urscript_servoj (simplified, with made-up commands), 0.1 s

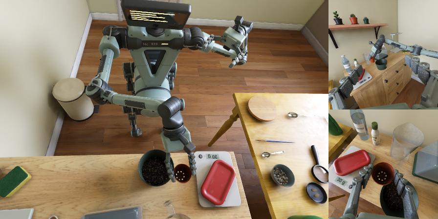R joints 89 9 -60 69 -126 85 43, 759 38 151, 61 19 -77, 19 -98 -9, 60. L joints -2 66 62 144 -68 59 17, 372 213 315, 72 -69 -7, -68 -73 9, 116. Torso joints 224. Camera 875 -93 762, -52 13 -85, 11 99 9
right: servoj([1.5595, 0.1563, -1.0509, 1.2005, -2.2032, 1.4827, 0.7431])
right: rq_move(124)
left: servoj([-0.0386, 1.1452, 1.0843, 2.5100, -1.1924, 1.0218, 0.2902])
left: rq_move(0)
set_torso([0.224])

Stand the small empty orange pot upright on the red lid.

right: servoj([1.5571, 0.0599, -1.0645, 1.0845, -2.1946, 1.3903, 0.6687])
right: rq_move(127)
left: servoj([-0.0384, 1.1444, 1.0833, 2.5094, -1.1909, 1.0210, 0.2878])
